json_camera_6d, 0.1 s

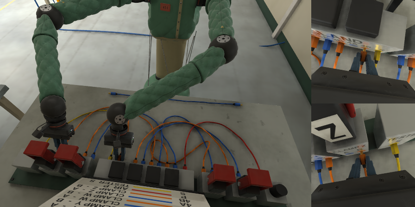R -410 201 730, -7 91 41, -99 -10 6, 17. L -153 230 712, -7 91 41, -99 -10 7, 17. Base. Camera 764, 1 -59 -81
{"right": {"position": [-0.410, 0.201, 0.730], "rotation": [-0.100, 0.399, -0.911, -0.992, -0.104, 0.064], "gripper": 0.017}, "left": {"position": [-0.153, 0.230, 0.712], "rotation": [-0.106, 0.400, -0.910, -0.992, -0.104, 0.070], "gripper": 0.017}, "base": [0.000, 0.000, 0.000]}

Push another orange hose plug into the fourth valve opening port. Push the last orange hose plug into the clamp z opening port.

{"right": {"position": [-0.410, 0.206, 0.726], "rotation": [-0.102, 0.397, -0.912, -0.992, -0.106, 0.064], "gripper": 0.000}, "left": {"position": [-0.153, 0.234, 0.708], "rotation": [-0.106, 0.397, -0.912, -0.992, -0.103, 0.071], "gripper": 0.000}, "base": [0.000, 0.000, 0.000]}
